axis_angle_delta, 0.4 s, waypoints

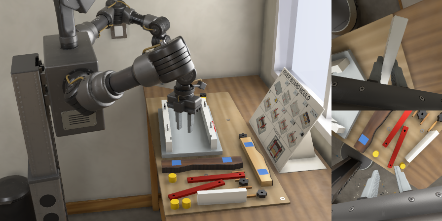R 396 -289 1136, 0 0 -100, 65 -76 0, 34. L 495 436 1001, 0 0 -100, 67 74 0, 19. Base. Camera 14 -1612 1904, 21 87 -45, 97 -25 -4

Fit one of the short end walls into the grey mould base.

right position: 0.0 0.0 -0.1
left position: 0.2 -16.5 2.8; rotation: -0.01 0.00 1.00 23.6; gripper: 0.0
base: 0.0 0.0 0.0
